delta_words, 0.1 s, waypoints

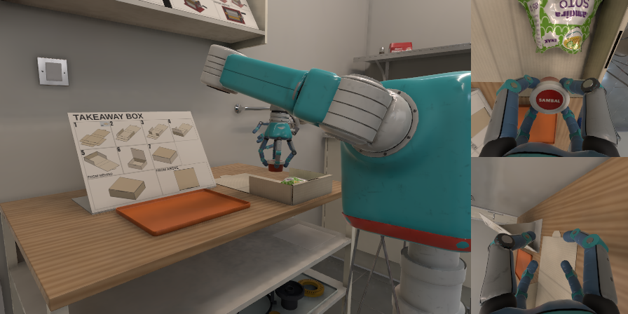R 102 128 1285, -86 48 -14, 51 82 -27, 60, tips 0 -37 123, 36 0 123, 0 36 123, -37 0 123. L 125 170 941, -8 99 -7, 100 7 -4, 44, tips 0 29 122, 28 0 123, 0 -28 123, -28 0 123. Base. Camera 275, 0 16 99, 100 0 0

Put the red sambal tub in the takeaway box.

R right 0 tipaway 0 close 1t500500500i500500500m500501501r500500500 L right 4 down 48 away 4 tipaway 1 close 14t500492498i483503494m500515495r516502494 B500500500
